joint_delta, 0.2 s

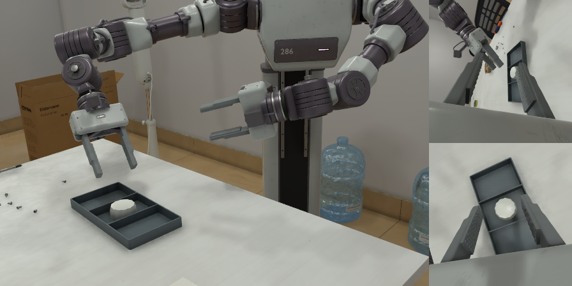R joints 61 71 -51 75 -61 10 -120, 601 -477 102, 58 34 -74, 52 -86 0, 64. L joints 90 -6 -129 58 30 36 -162, 531 -287 171, -23 -94 -25, -2 26 -97, 54. Torso joints 620. Camera 1524 -270 488, -94 0 -34, 1 100 -4

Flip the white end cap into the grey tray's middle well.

R518516506510474509504500 L500500500499500501500500
